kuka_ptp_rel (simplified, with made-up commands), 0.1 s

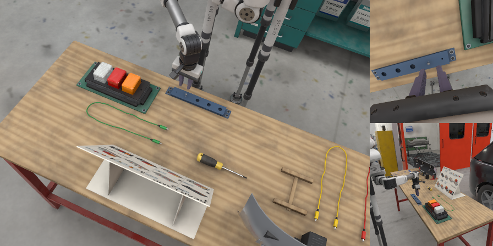R joints 98 100 -91 132 -83 83 48, 541 -189 90, 0 0 -100, -25 -97 0, 25. Torso joints 671. Base. Camera 1334 -111 1106, -52 -4 -86, -20 98 8

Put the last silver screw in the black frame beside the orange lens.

PTP_REL {A1 -0.41, A2 -0.40, A3 -1.13, A4 0.14, A5 -1.11, A6 -0.52, A7 0.06}
